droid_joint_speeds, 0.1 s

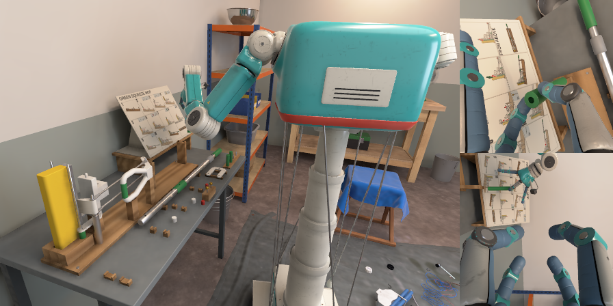R joints 74 33 -93 120 118 21 -3, 308 125 433, 3 100 -2, 71 0 70, 42, tips 0 -28 123, 28 0 123, 0 28 123, -28 0 123. L joints -16 32 41 123 41 -89 79, 310 594 300, 54 19 -82, 14 -98 -14, 13, tips 0 11 124, 86 0 117, 0 -15 124, -90 0 114. Torso joints 623. Base. Camera -920 295 584, 93 7 -37, 9 -99 4

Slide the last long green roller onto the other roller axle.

[0.00, 0.01, 0.00, 0.01, 0.00, 0.00, 0.00, 0.67, 0.000, 0.000, 0.000, 0.000, 0.000, 0.000, 0.000, 0.000, 0.000, 0.000, 0.000, 0.000, -0.22, 0.02, 0.56, 0.12, 0.06, -0.23, 0.26, 1.00, 0.000, 0.000, 0.000, 0.000, 0.000, 0.000, 0.000, 0.000, 0.000, 0.000, 0.000, 0.000, 0.000, 0.000, 0.000, 0.00]
